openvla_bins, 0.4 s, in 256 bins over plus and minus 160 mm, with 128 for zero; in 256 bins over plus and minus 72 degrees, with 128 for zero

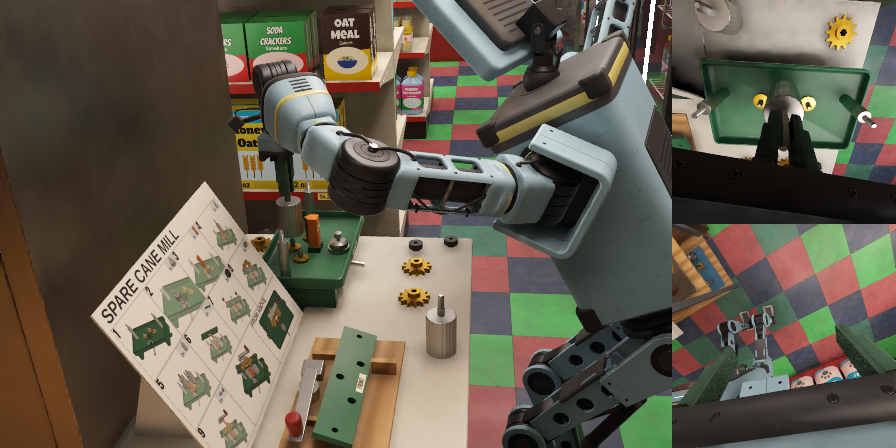R 386 -401 1786, 7 90 43, 42 -42 80, 110. L -95 -70 1438, 6 90 43, 34 -42 84, 11. Base. Camera 741, -7 -90 -44

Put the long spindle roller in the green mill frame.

128 128 128 128 128 128 255 129 139 135 128 127 128 0 128 128 128
